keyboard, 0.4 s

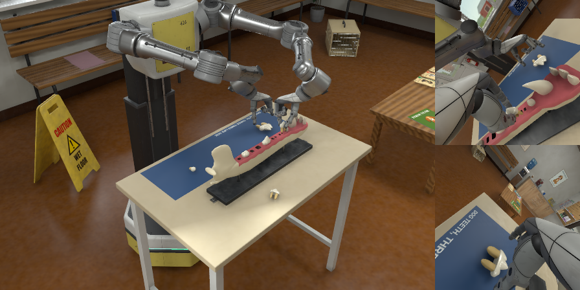R 198 1001 1674, 16 97 -15, 80 -4 60, 67, tips 9 -6 133, 16 108 136, 7 47 80, -10 44 71. L 248 885 1431, -20 95 -22, 73 -1 -69, 4, tips 16 -34 134, 17 -61 136, 7 -49 68, -11 -46 60. Base. Camera 1064, -1 57 82, 100 1 0

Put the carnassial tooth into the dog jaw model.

R> d2 f10 w3 k5 j1 L> a3 f8 w5 i1 e1 x4
